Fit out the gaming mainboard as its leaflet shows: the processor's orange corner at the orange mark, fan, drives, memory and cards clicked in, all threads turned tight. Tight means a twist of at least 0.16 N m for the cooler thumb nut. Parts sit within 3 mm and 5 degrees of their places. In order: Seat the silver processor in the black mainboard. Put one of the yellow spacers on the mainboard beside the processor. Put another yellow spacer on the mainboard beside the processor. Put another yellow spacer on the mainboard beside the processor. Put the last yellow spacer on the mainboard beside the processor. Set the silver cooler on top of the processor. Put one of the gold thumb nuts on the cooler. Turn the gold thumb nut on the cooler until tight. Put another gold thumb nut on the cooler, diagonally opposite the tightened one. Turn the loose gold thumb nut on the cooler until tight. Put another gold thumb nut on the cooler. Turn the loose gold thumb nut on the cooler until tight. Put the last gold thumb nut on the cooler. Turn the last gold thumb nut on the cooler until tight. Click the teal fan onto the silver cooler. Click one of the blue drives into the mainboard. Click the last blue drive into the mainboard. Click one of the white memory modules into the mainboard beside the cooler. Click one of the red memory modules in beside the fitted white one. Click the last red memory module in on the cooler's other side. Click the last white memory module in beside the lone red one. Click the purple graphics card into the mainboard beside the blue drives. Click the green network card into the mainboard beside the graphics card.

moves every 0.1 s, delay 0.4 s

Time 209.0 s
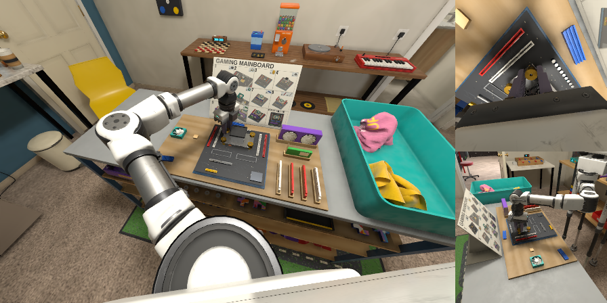C550 R498625384499600500574500567024e437564318

R500500500500459500500
R500500499500447500500
R500500500500445500500
R500500500500445500500
R500500500500445500500
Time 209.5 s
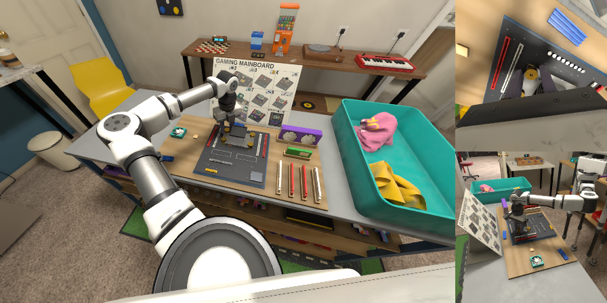C550 R498625384499600500587501550029e437565318

R500500500501445500500e500496499
R500500500501448500489
R500500500500466500500
R500500500500490500500
R500500500500519500500
